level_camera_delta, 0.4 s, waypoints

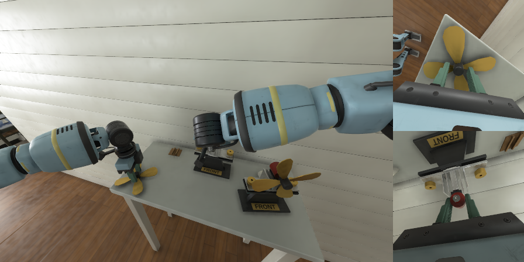R 71 307 401, 21 66 72, -96 -1 29, 31. L -253 456 355, 1 100 1, -5 -1 100, 42. Base. Head 4 34. Camera 1279, 0 56 83, 100 0 0

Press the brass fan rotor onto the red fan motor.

R500501500499500500515 L500500500500500500470 B500500500 E501500
